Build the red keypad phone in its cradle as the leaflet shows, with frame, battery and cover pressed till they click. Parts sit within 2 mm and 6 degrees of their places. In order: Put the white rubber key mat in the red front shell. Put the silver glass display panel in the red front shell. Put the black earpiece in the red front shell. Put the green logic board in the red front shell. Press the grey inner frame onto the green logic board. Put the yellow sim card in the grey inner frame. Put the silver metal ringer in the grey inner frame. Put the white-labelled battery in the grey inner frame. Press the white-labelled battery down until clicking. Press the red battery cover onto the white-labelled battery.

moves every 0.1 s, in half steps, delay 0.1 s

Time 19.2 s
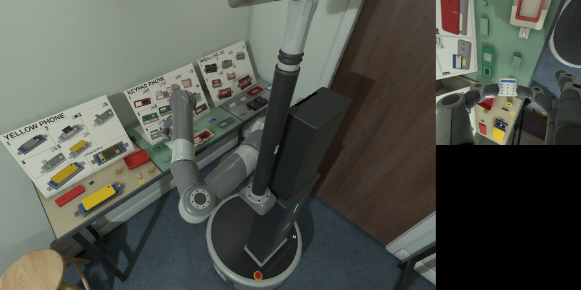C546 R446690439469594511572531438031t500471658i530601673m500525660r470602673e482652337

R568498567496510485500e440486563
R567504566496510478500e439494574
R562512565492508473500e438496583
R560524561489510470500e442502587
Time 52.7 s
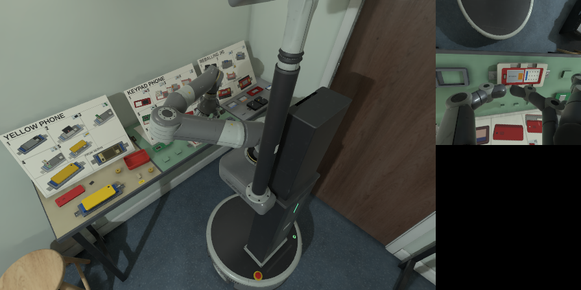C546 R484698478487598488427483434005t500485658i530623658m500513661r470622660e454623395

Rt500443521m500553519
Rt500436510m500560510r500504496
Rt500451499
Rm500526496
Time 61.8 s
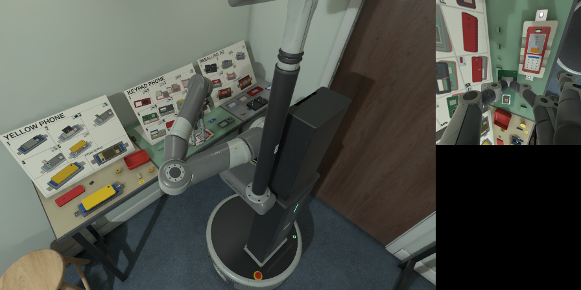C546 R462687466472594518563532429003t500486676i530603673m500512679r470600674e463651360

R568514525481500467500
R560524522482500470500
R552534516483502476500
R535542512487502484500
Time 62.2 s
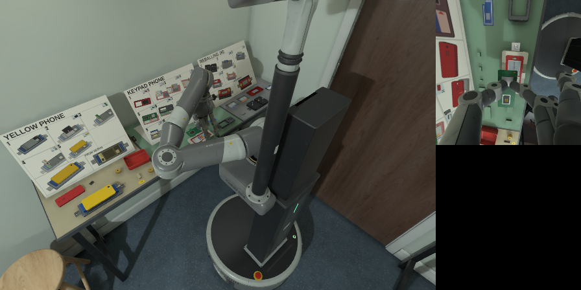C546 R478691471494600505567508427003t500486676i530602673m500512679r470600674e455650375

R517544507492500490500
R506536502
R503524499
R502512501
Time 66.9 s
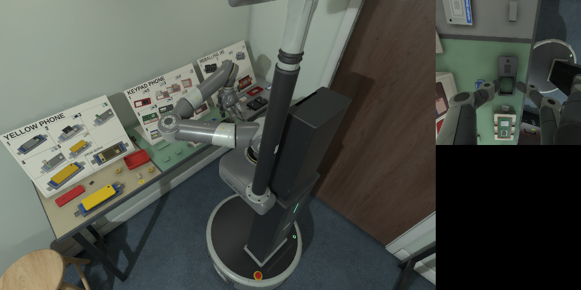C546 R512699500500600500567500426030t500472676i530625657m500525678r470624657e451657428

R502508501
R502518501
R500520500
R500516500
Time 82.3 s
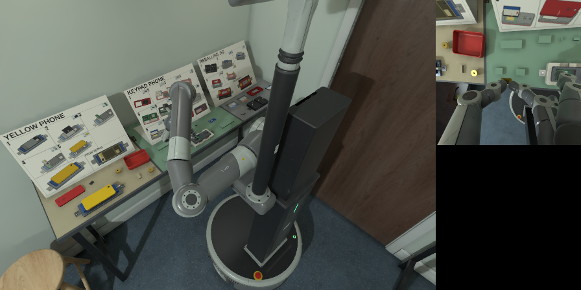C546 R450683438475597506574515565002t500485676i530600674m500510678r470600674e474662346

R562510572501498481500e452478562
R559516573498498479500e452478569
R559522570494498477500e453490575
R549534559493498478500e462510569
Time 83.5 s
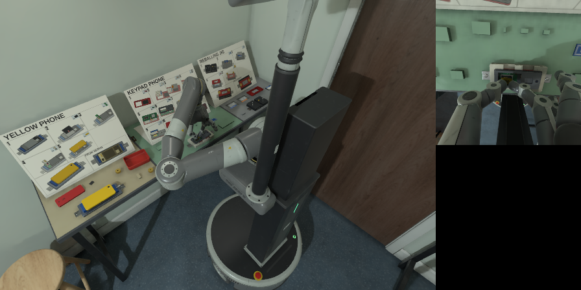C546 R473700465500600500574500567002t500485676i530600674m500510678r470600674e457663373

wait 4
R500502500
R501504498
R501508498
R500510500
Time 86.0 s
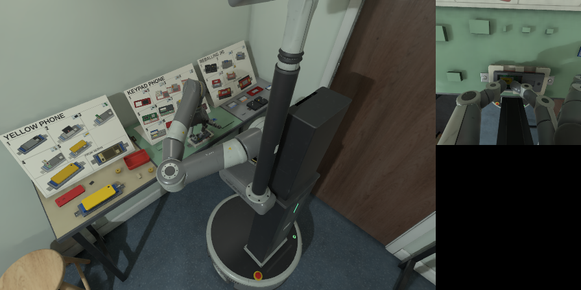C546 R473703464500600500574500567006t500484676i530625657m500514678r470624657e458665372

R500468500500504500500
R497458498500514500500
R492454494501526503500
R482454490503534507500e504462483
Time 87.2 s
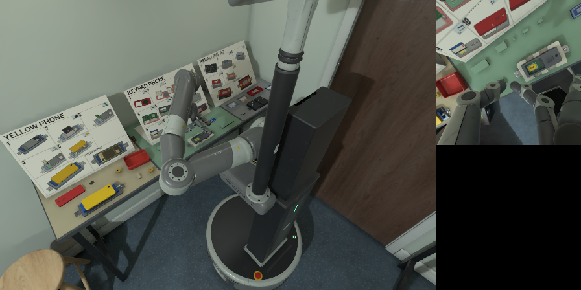C546 R456683454482598508598517511007t500484676i530625657m500514678r470624657e466644355

R445490464497530529500
R445492467496528531500
R445492467493528531500
R442494465490526529500
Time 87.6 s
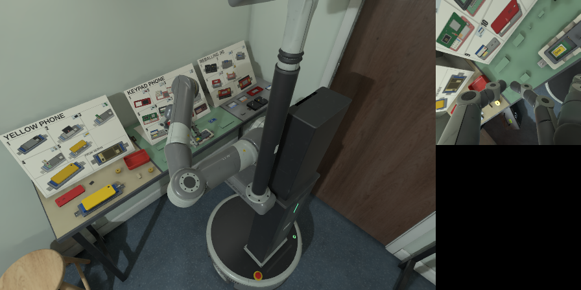C546 R443680447464593513592537487007t500484676i530625657m500514678r470624657e475644344

R439494462486526527500e537496467
R431496459481528524500e534492472
R423496457477530518500e525502478
R420496454474530513500e507530490
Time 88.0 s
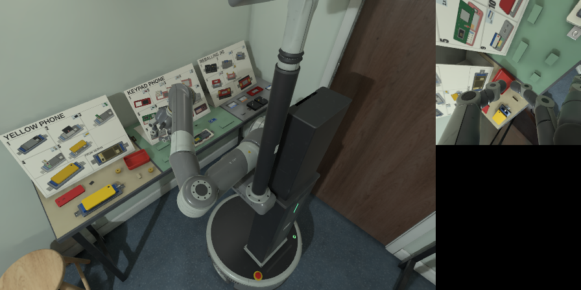C546 R429679438449585512577551463007t500484676i530625657m500514678r470624657e484642336

R418498453472528512500e498546496
R417502455472528509500e496528502
R417502455471528507500
R417500455472530502500e499478502
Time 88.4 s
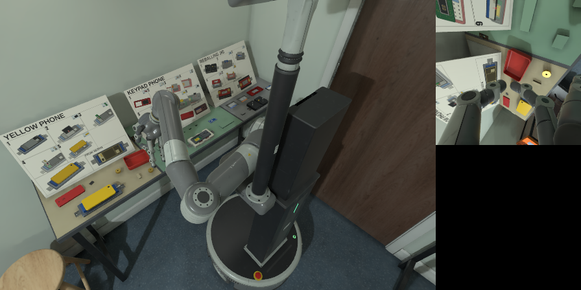C546 R410678428444583507561547436007t500484676i530625657m500514678r470624657e485648335

R418502453471530499500e494476505
R421508455473530496500e490472510
R422508458474530492500e483474517
R426506459476530488500
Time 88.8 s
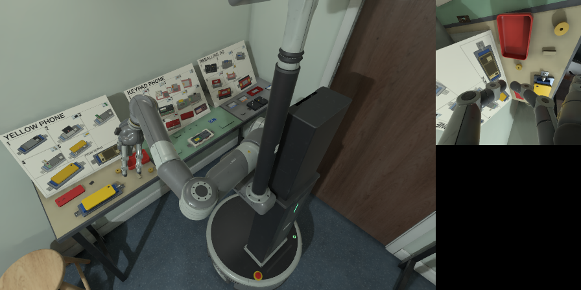C546 R392679417446584503543530415007t500484676i530625657m500514678r470624657e484643336

R430508464479530485500
R435508464481532482500
R438512467482532480500
R441514469483532479500
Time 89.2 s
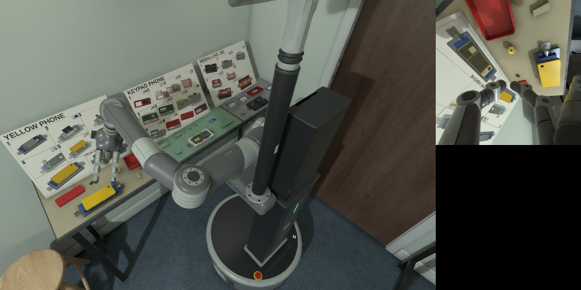C546 R376681408457590500522510403007t500484676i530625657m500514678r470624657e478635342

R446514472486532478500
R452516474490530476500
R457518478490530476500
R462522481492532477500
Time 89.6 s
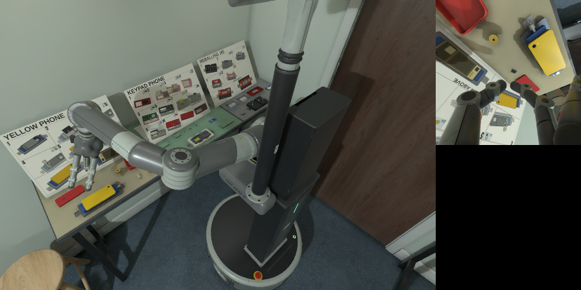C546 R364685401474596499498499400007t500484676i530625657m500514678r470624657e469630355

R465524483494532477500
R471528485498530479500
R478530490498528482500
R487532491497528486500
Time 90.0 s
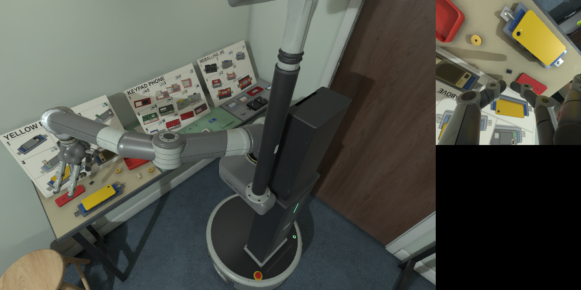C546 R357691398492600500473498404007t500484676i530625657m500514678r470624657e458630374

R491534496498526492500
R495536497498516496500
R497534498498506499500
R498522499
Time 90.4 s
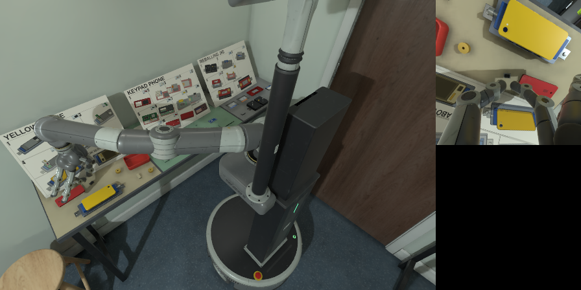C546 R355699396500600501456500410007t500484676i530625657m500514678r470624657e453636386

hold
hold
hold
hold
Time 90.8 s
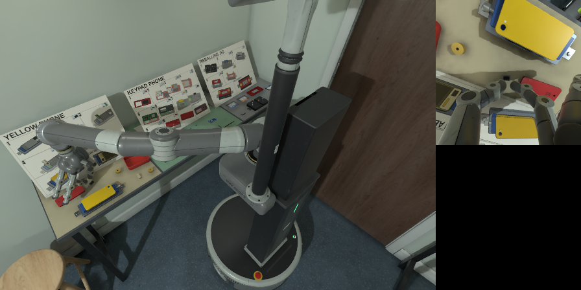C546 R355701396500600500456500410007t500484676i530625657m500514678r470624657e453637385

R499510502
R499518504
R501520503
R500514500
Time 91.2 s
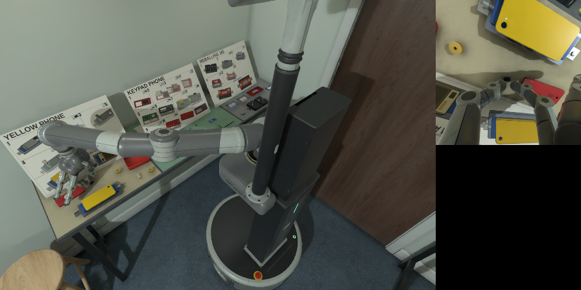C546 R355704397500600500456500410007t500484676i530625657m500514678r470624657e453638385

R500510500
R501508503
R502504501
hold
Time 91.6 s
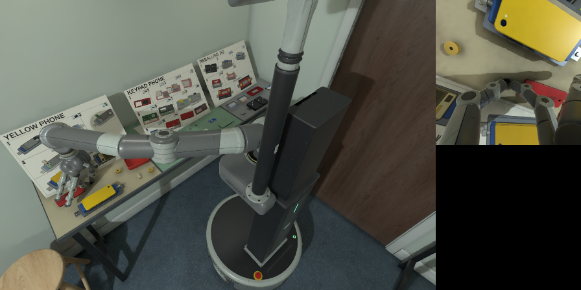C546 R355706397500600500456500410007t500484676i530625657m500514678r470624657e453639385

R500500500
Rt500504500m500496500
Rt500505500m500495500
Rt500505500
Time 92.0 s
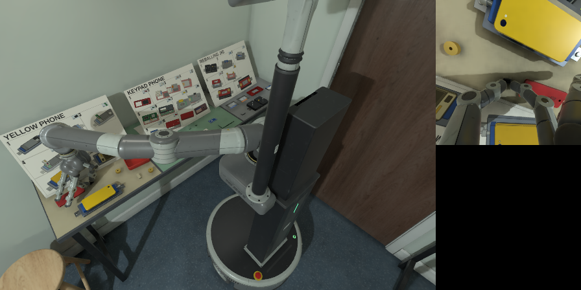C546 R355706397500600500456500410003t500485676i530625657m500512678r470624657e453639385

Rt500505500m500495500
Rt500503499i500499501m500495498
Rt500506497i500496504m500490495r500496503
Rt500509496i500491507m500485493r500492507
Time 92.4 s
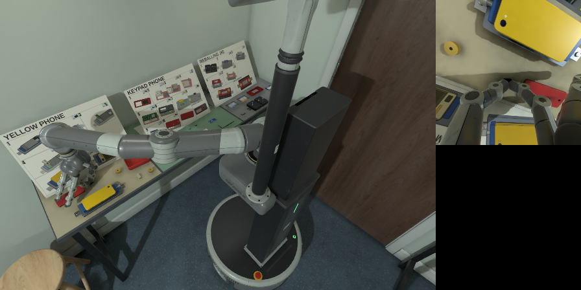C546 R355706397500600500456500410000t500489676i530625657m500509678r470624658e453639385

Ri500491507
Ri500492506r500492506
Ri500492506r500491506
Ri500492505r500493505
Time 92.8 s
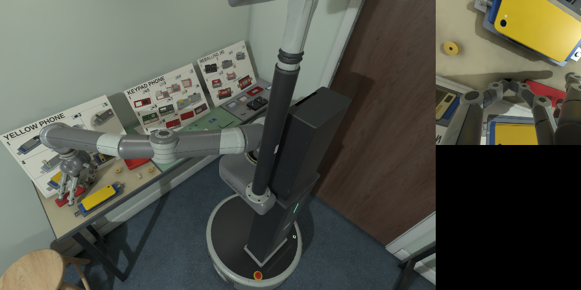C546 R355706397500600500456500410000t500489676i530614665m500509678r470614666e453639385

Ri500492505r500492505
Ri500492505r500492505
Ri500492505e498490506
Ri500493504r500495503
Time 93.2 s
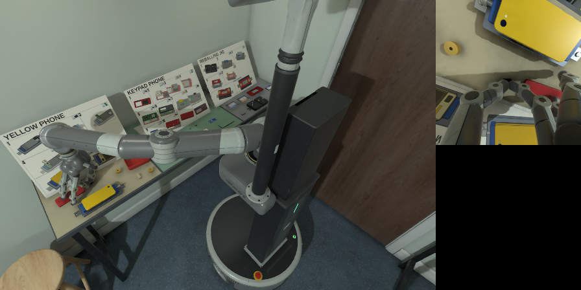C546 R355706397500600500456500410000t500489676i530604672m500509678r470605672e453639385

Rr500496502e499482509
hold
Ri500498501r500498501e499482509
Rr500498501
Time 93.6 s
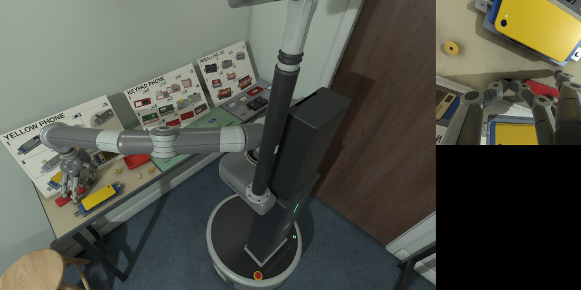C546 R355706397500600500456500410000t500489676i530599675m500509678r470600674e453636386

Rr500498501e499484509
hold
Ri500499500r500498501e499486509
Re498484513
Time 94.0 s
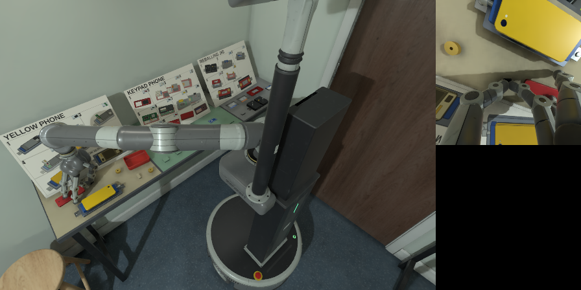C546 R355706397500600500456500410000t500489676i530598676m500509678r470599675e453633388

Re498486513
Ri500498501e498488513
R500494500
R502482501
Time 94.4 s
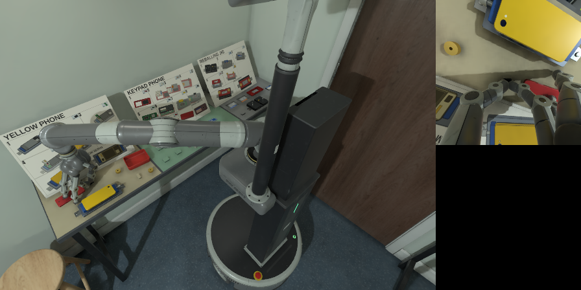C546 R355706397500600500456500410000t500489676i530596676m500509678r470598675e453630391

R506472502499500504500
R511468505499502512500
R519468508499504516500
R525474513498506520500e550410452
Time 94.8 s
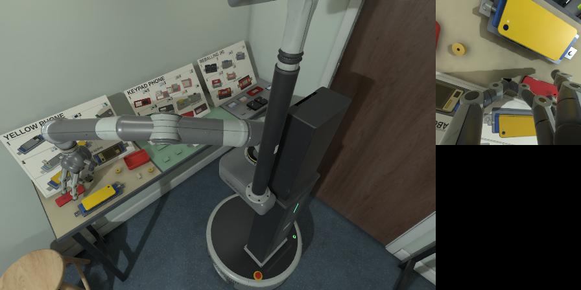C546 R356701397494600499455497411000t500489676i530595677m500509678r470597676e456621387

R527478517500506522500e554418457
R535480519500504522500e556426458
R543484522500504524500
R551484528499504526500
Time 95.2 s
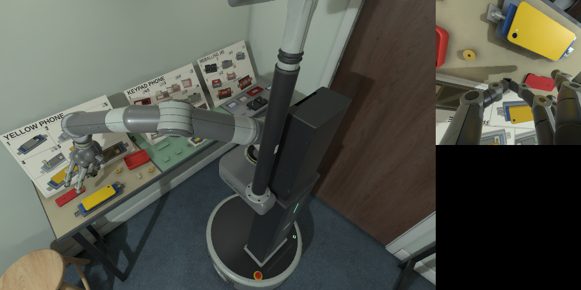C546 R362696401477597498453487413000t500489676i530595677m500509678r470597676e468603377

R561484535499506526500
R568486542502506526500
R579490545503506524500
R585490549501506523500
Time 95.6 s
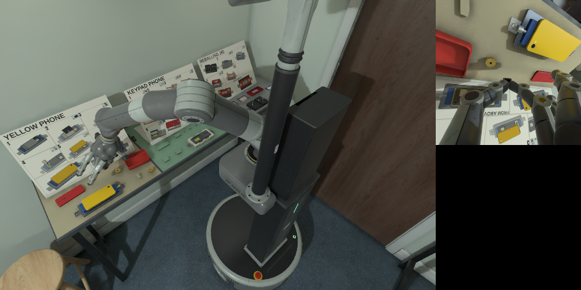C546 R376693409457590499453477415000t500489676i530595677m500509678r470597676e483586374

R588492551502508518500
R587494553505508513500
R587494550506506509500
R587496550504506505500
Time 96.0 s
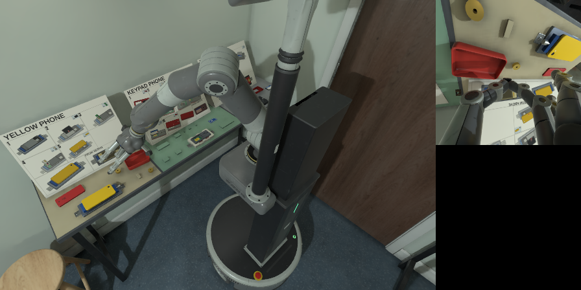C546 R395690421445583504452472417000t500489676i530595677m500509678r470597676e499570384

R586496552503506502500
R582498550506506499500
R582500550505506496500
R582500550505506493500
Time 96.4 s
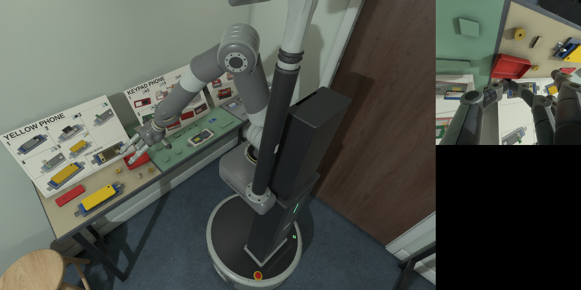C546 R414689432444582509448474418000t500489676i530595677m500509678r470597676e512561396

R586500552506508492500
R584500551504508491500
R568502542504506488500
R548504533500504486500
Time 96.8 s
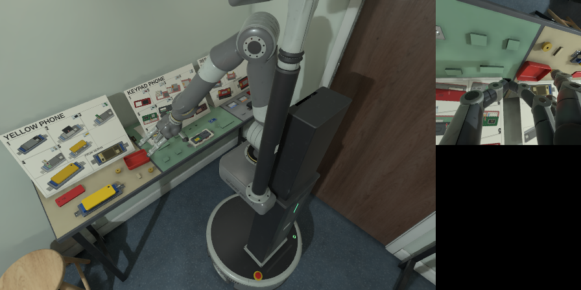C546 R433689443449585514443479421000t500489676i530595677m500509678r470597676e526556405

R536502525500504486500
R537500528501504484500
R551500535498504479500
R566500546493506471500
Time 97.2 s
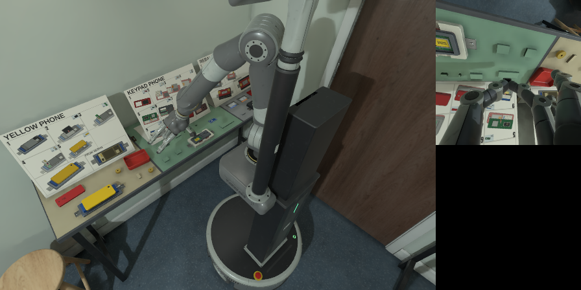C546 R443689450459590515439485422000t500489676i530595677m500509678r470597676e527556400

R574500551491508467500
R579500555491508467500
R582504554492508470500
R582508554489508473500e458512515
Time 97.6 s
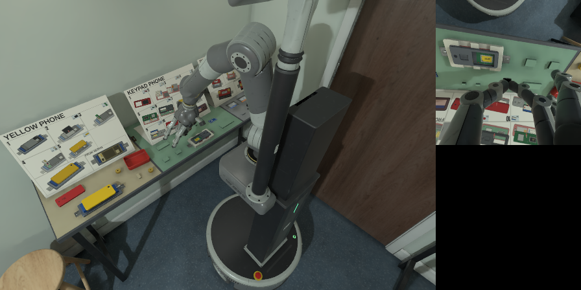C546 R460690461481598510433495426000t500489676i530595677m500509678r470597676e520559393

R577512551489508478500e458510529
R567514547489508480500e455512530
R553522536491508484500
R536528525492508490500
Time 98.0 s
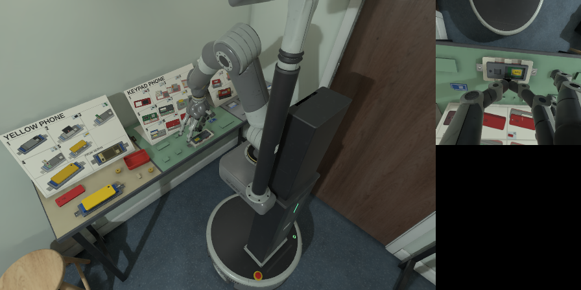C546 R476693471496600502428499430000t500489676i530595677m500509678r470597676e511561398

R521526515496506495500
R508522506
R503514499
hold
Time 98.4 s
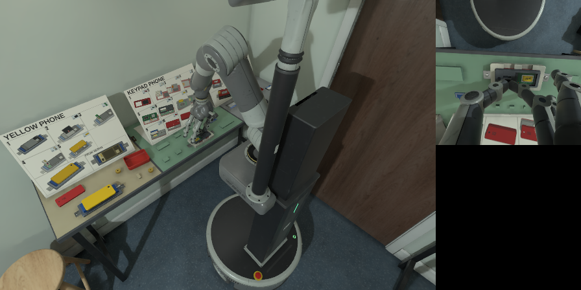C546 R480699473500600500426499433000t500489676i530595677m500509678r470597676e503564403

hold
hold
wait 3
R499500502
R498502503
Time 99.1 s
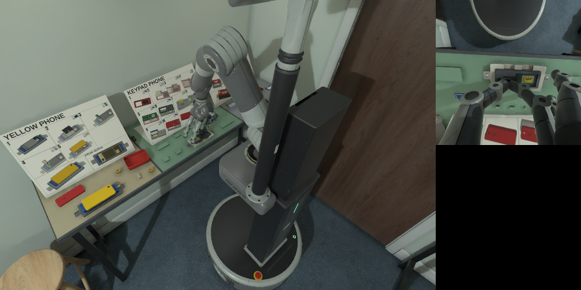C546 R480699473500600500426500433000t500489676i530595677m500509678r470597676e503564403

R499506502
R500510500
R500512500
R500510500i500500499m500486494
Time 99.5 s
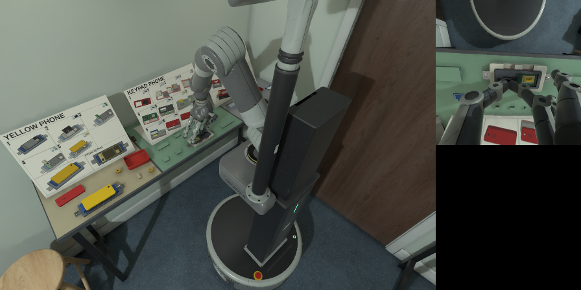C546 R480700473500600500426500433000t500489676i530595677m500509678r470597676e502565403

Rt500506497i500508496m500490495r500507496
Rt500500499i500517491m500498498r500519488
Rt500496500i500522487m500503500r500519488
Rt500496500i500518488m500504500r500516489
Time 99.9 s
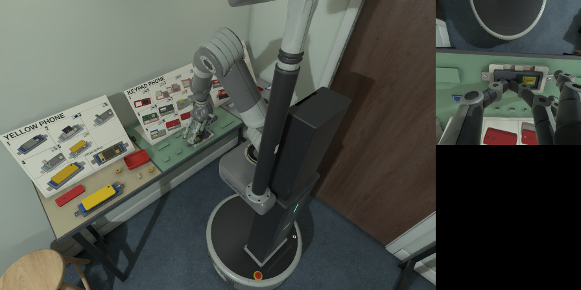C546 R480701473500600500426500433000t500489676i530602673m500509678r470605672e501565404

Ri500514489r500512490
Ri500509492
hold
hold
